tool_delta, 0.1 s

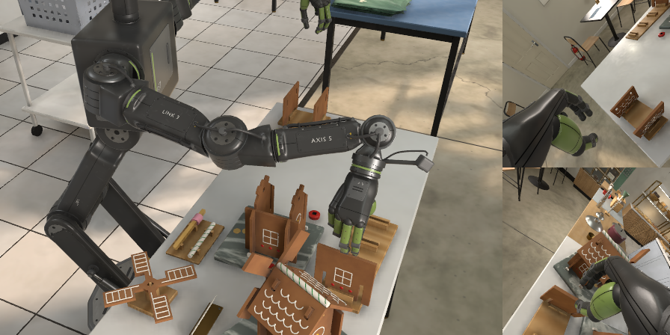R 207 773 785, 0 100 -1, -48 0 -88, 26, tips 15 26 125, 24 67 125, 6 67 125, -10 40 66, -21 39 59. L 191 668 1624, 1 100 1, -77 0 63, 30, tips 15 -24 124, 24 -70 126, 6 -69 125, -10 -40 66, -21 -39 60. Base. Camera 954, 0 60 80, 100 0 0

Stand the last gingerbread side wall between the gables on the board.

R499501501500500500499t500500500i501500500m500499500r500500500l500500501 L501500500500500500501t500500500i500500500m500500500r500500500l500500500 B500500500
